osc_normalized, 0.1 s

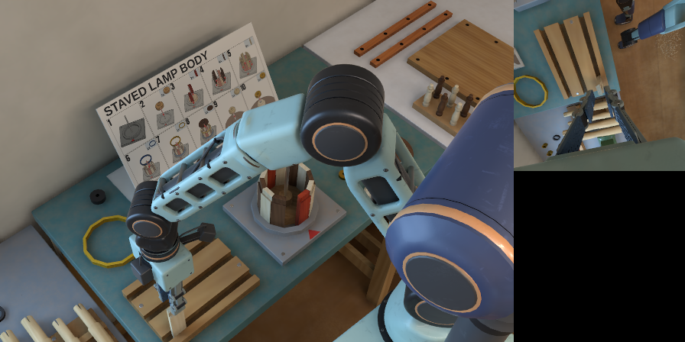R 359 289 954, 0 0 -100, -100 -5 0, 24. Base. Camera -162 518 2028, 48 -39 -78, -62 -78 1

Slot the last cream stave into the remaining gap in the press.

[0.003, -0.002, -0.031, 0.000, 0.000, 0.000, 0.65, 0.000, 0.000, 0.000]
